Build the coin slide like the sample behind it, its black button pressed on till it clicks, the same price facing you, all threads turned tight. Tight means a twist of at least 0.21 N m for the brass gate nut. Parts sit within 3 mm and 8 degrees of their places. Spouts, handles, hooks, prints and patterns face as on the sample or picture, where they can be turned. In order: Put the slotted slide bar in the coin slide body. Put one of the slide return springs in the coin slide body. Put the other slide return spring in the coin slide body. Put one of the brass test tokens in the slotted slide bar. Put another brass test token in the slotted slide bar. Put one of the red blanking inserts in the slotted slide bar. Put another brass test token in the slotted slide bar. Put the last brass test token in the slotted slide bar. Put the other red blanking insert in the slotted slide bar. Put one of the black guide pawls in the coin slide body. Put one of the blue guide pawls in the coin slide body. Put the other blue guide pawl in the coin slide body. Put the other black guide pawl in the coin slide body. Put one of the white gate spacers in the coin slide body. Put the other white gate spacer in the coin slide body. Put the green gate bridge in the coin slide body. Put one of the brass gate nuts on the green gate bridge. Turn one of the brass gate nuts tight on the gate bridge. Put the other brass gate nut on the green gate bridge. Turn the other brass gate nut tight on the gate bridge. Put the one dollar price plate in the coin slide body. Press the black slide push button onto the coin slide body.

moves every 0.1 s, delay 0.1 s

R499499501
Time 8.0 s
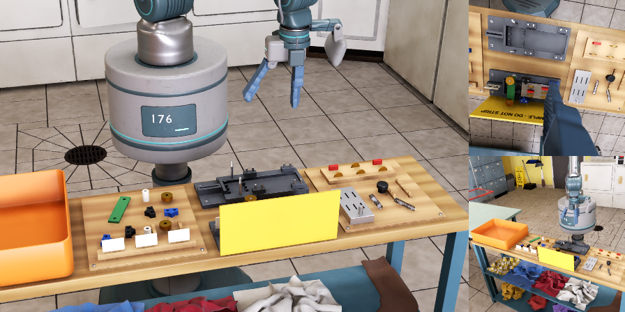C529 R529668610500600501600500508090e483546670

B498505500
B494516500
B488531500
B483543500
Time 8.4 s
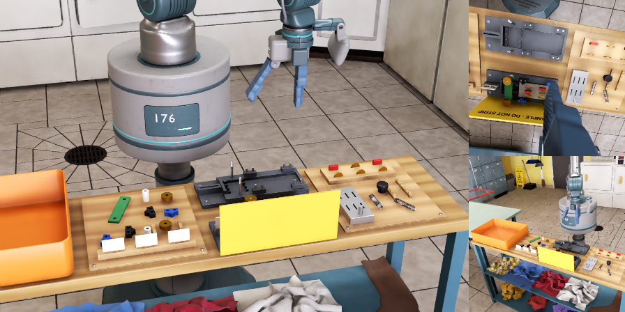C529 R532668612500600501600500508090e486546671

B481549500
B481547500
B484540500
B489528500
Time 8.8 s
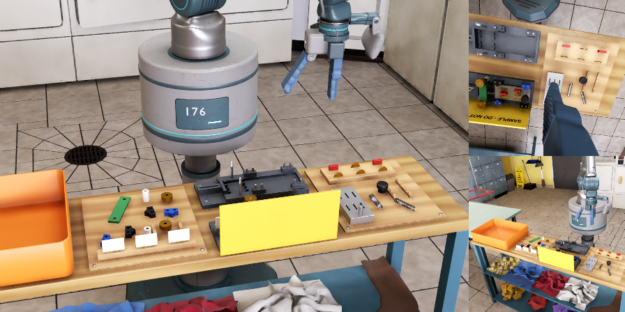C529 R553668622499600501600501508090e505546680

B495513500
hold
hold
hold
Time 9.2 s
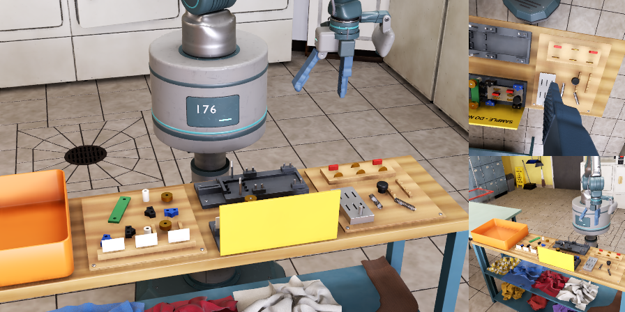C529 R556668624500600501600500508090e511546684

hold
hold
hold
hold
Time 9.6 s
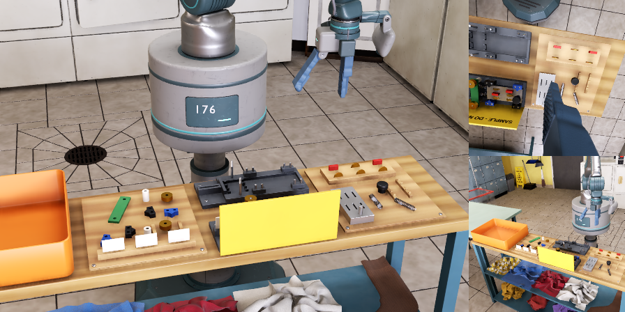C529 R557668625499600501600501508090e512546684

R501491498500500500476
R505483492500499500500
R513483478500497498500
R521490464500494496500
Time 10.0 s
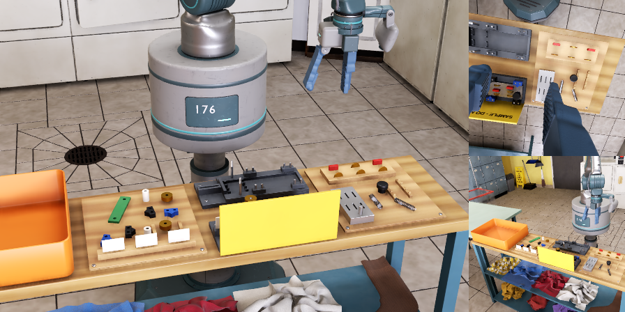C529 R559664622500600501600500510066e512546684

R525502457500492495500
R524512459500492495500
R517521471500493496500
R509525484500496497500
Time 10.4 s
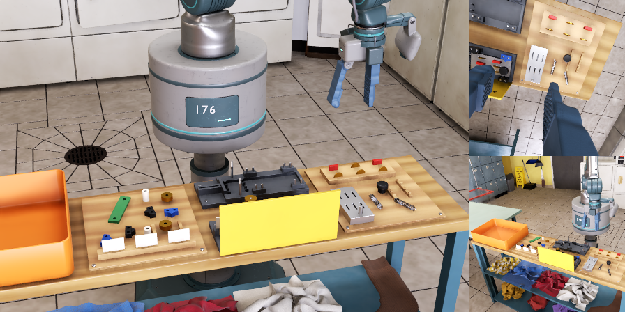C529 R570666604506600503598494521066e518555672

R503521495499498498500
R500513499
R499505502
R499501501
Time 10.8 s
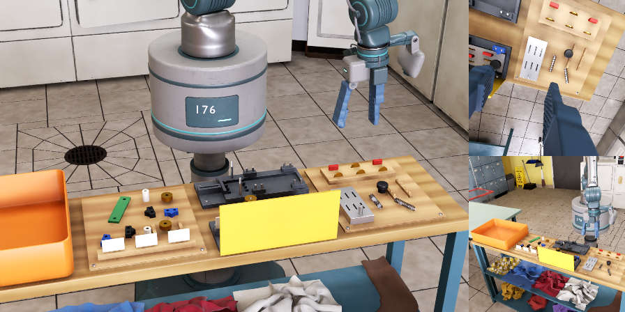C529 R572675602508600503597492523066e521561667

hold
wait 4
R498497502
hold
hold
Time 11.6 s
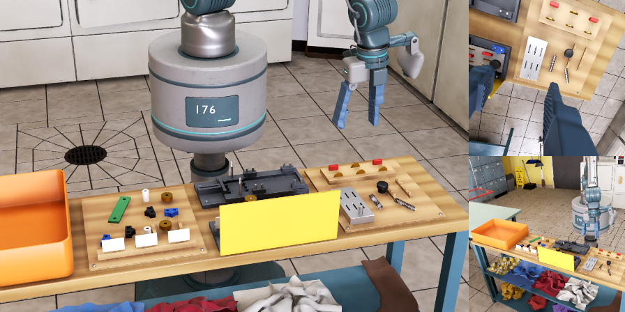C529 R572675602508600502597492523066e521560667

hold
hold
R499501501
R499506502e501510498
R499513502e500517499
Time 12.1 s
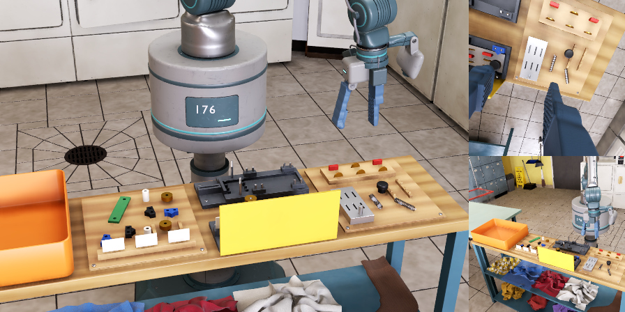C529 R572675602508600502597492523066e521560667

R498518501e501523498
R499522501e501524497
R499525501e502525496
R499523501e502524497
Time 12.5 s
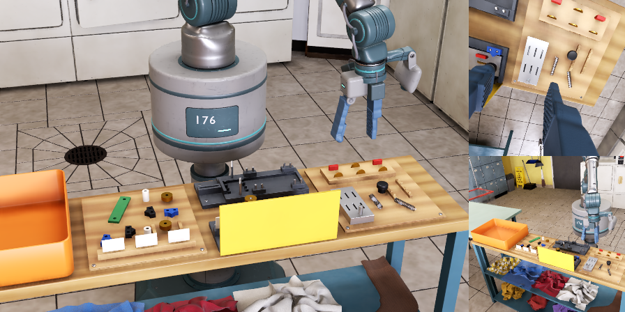C529 R572685602508600503597492523066e521569666

R499519501e501523498
R499518501e500523498
R499519501e501523498
R499520501e501523498
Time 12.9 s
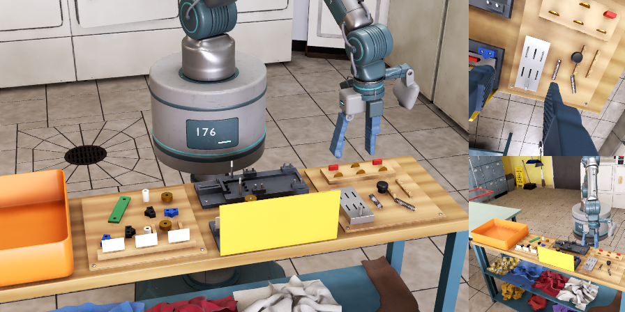C529 R572694602508600502597492523066e521578666

R499520501e501523498
R499519501e501523498
R499518501e500522498
R499519501e501522498
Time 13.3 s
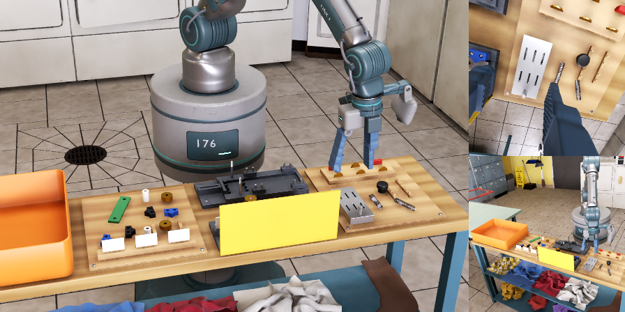C529 R572704602508600502597492523066e521587666

R499518501e501522498
R499518501e500522498
R499518501e501522498
R499517501e500521498
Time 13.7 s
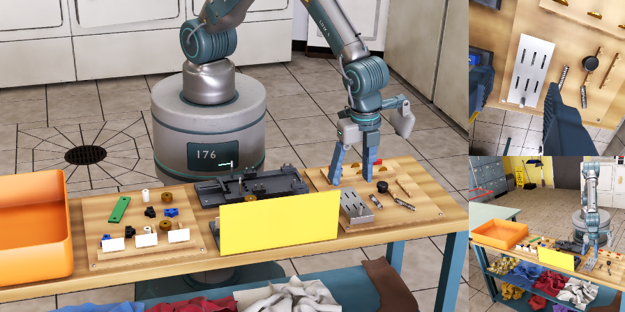C529 R572712602508600502597492523066e521596666

R499513501e500520500
R499506501e499514500
hold
hold
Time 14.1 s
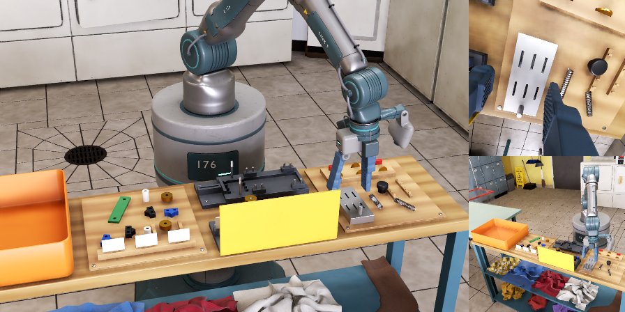C529 R572717602508600502597492523066e521603667

hold
hold
hold
R500508501
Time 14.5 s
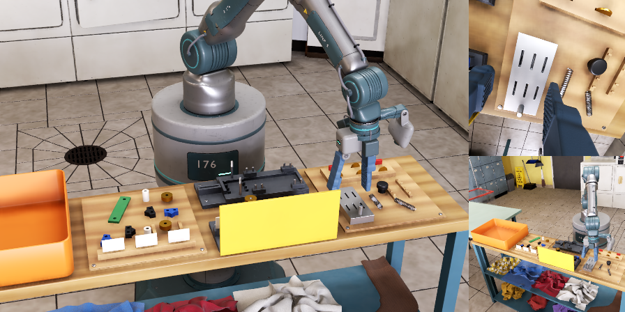C529 R572717602508600502597492523066e521603667

R502517500
R502520500
R501517500
R499512501
